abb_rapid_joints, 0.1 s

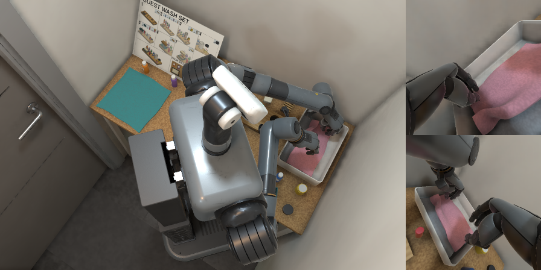R joints 14 2 -63 92 -24 -93 84, 440 72 172, 0 0 -100, 94 -33 0, 30, tips 17 23 124, 26 70 125, 6 70 125, -15 70 121. L joints 29 24 -37 64 59 -45 -36, 610 137 56, 0 0 -100, -61 79 1, 4, tips 17 -36 124, 24 -57 125, 6 -57 124, -14 -58 121. Torso joints 854. Base. Camera -50 -247 1408, 9 35 -93, 97 -26 0
T_ROB_R: MoveAbsJ [14.4,1.5,-62.6,92.1,-23.7,-93.5,83.7], vmax, fine, tool0;
T_ROB_R: g_MoveTo 30.1;
T_ROB_R: Set_thumb [17.2,23.4,123.6];
T_ROB_R: Set_index [25.6,70.0,124.8];
T_ROB_R: Set_middle [5.6,70.0,124.8];
T_ROB_R: Set_ring [-14.6,70.0,120.9];
T_ROB_L: MoveAbsJ [28.8,23.9,-37.3,64.4,58.7,-44.9,-36.2], vmax, fine, tool0;
T_ROB_L: g_MoveTo 4.1;
T_ROB_L: Set_thumb [17.0,-36.4,124.0];
T_ROB_L: Set_index [24.4,-57.1,124.7];
T_ROB_L: Set_middle [5.6,-56.9,124.3];
T_ROB_L: Set_ring [-13.5,-57.7,121.2];
Set_torso [854.5];
Set_base [0.0,0.0,0.0];

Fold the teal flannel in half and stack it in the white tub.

T_ROB_R: g_MoveTo 29.9;
T_ROB_R: Set_thumb [17.2,23.5,123.6];
T_ROB_R: Set_index [25.4,69.9,124.8];
T_ROB_R: Set_middle [5.6,69.9,124.9];
T_ROB_R: Set_ring [-15.0,70.1,120.9];
T_ROB_L: MoveAbsJ [28.8,24.1,-37.3,64.5,58.8,-45.4,-36.1], vmax, fine, tool0;
T_ROB_L: g_MoveTo 4.2;
T_ROB_L: Set_thumb [17.1,-36.4,124.1];
T_ROB_L: Set_index [24.3,-57.3,124.7];
T_ROB_L: Set_middle [5.6,-57.5,124.5];
T_ROB_L: Set_ring [-13.9,-57.6,121.3];
Set_base [0.1,0.0,0.0];
